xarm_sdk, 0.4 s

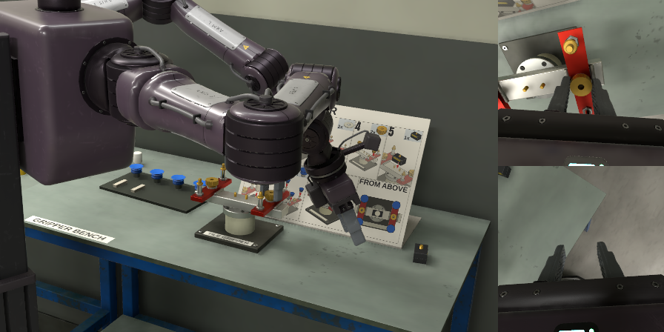R 389 -405 183, 37 -21 -91, -49 -87 0, 44. L 492 -76 118, 0 0 -100, 13 -99 0, 29. Base. Camera -486 -1145 714, 61 71 -35, 77 -64 3
right.set_servo_cartesian([388.8, -405.4, 182.8, 179.9, -25.1, -29.1])
right.set_gripper_position(341)
left.set_servo_cartesian([492.3, -76.4, 118.5, -179.9, 0.0, 7.4])
left.set_gripper_position(225)
base.move(0.0, 0.0, 0.0)

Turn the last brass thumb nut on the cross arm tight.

right.set_servo_cartesian([388.6, -405.6, 182.6, 179.8, -25.1, -29.1])
left.set_servo_cartesian([492.4, -76.0, 118.2, -179.8, 0.1, -20.0])
left.set_gripper_position(1)
